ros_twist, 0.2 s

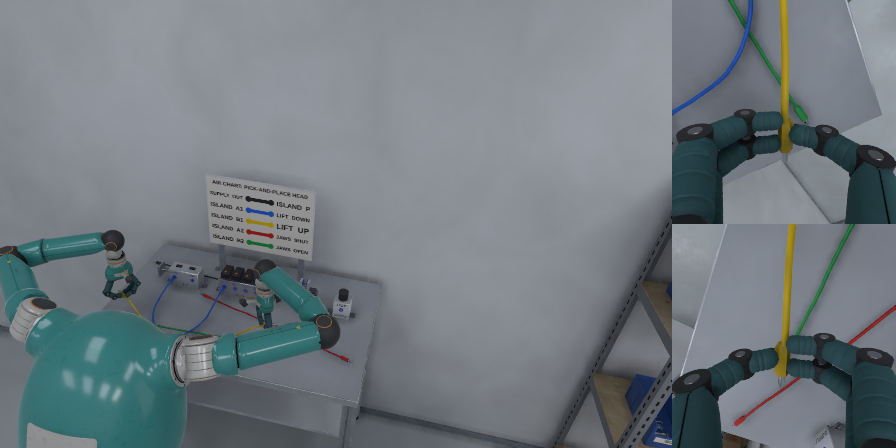R 398 -289 111, -1 0 -100, 85 53 0, 6, tips 0 -13 129, 12 10 131, -12 10 130. L 403 235 111, 0 0 -100, -84 55 0, 5, tips 0 13 129, 12 -9 131, -12 -9 131. Base. Camera -743 -681 1258, 84 13 -52, 20 -98 8

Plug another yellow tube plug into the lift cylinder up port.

right_twist: {linear: {x: 0.119, y: 0.117, z: 0.150}, angular: {x: 0.05, y: 0.01, z: 1.08}}
right_gripper: {position: 0.000}
right_thumb: {thumb_x: 0.000, thumb_y: 0.006, thumb_z: -0.004}
right_index: {index_x: 0.000, index_y: -0.005, index_z: -0.002}
right_middle: {middle_x: 0.000, middle_y: -0.005, middle_z: -0.002}
left_twist: {linear: {x: 0.104, y: -0.060, z: 0.154}, angular: {x: -0.01, y: 0.00, z: -1.05}}
left_gripper: {position: 0.000}
left_thumb: {thumb_x: 0.000, thumb_y: 0.000, thumb_z: 0.000}
left_index: {index_x: 0.000, index_y: 0.000, index_z: 0.000}
left_middle: {middle_x: 0.000, middle_y: 0.000, middle_z: 0.000}
cmd_vel: {linear: {x: 0.000, y: 0.000}, angular: {z: 0.00}}
